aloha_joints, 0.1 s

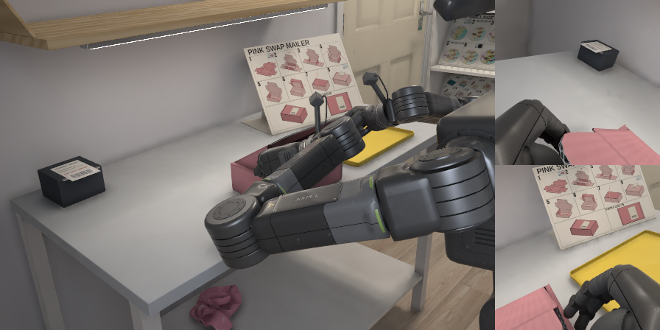R joints 74 44 -65 138 19 -105 136, 507 -141 113, 60 43 -68, 62 -78 6, 12, tips 15 32 125, 25 62 126, 6 55 124, -10 43 57, -22 42 52. L joints 78 28 -74 125 13 -113 150, 536 83 93, 69 -36 -63, -47 -88 0, 0, tips 15 -38 124, 17 -52 125, 5 -49 124, -10 -43 56, -22 -42 51. Torso joints 171. Base. Camera -177 835 549, 66 -64 -39, -71 -70 -5
[1.358, 0.491, -1.298, 2.190, 0.223, -1.981, 2.612, 0.00, 0.015, -0.038, 0.124, 0.017, -0.052, 0.125, 0.005, -0.049, 0.124, -0.010, -0.043, 0.056, -0.022, -0.042, 0.051, 1.289, 0.762, -1.127, 2.402, 0.332, -1.830, 2.367, 0.12, 0.015, 0.032, 0.125, 0.025, 0.062, 0.126, 0.006, 0.055, 0.124, -0.010, 0.043, 0.057, -0.022, 0.042, 0.052, 0.171, 0.000, 0.000, 0.000]

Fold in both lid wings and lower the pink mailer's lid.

[1.355, 0.493, -1.300, 2.183, 0.233, -1.968, 2.603, 0.00, 0.018, -0.065, 0.112, 0.020, -0.038, 0.118, 0.005, -0.041, 0.119, -0.010, -0.043, 0.057, -0.021, -0.042, 0.051, 1.429, 0.893, -1.095, 2.428, 0.520, -1.758, 2.080, 0.37, 0.015, 0.018, 0.124, 0.024, 0.075, 0.124, 0.006, 0.072, 0.125, -0.010, 0.040, 0.061, -0.022, 0.041, 0.055, 0.171, 0.000, 0.000, 0.000]
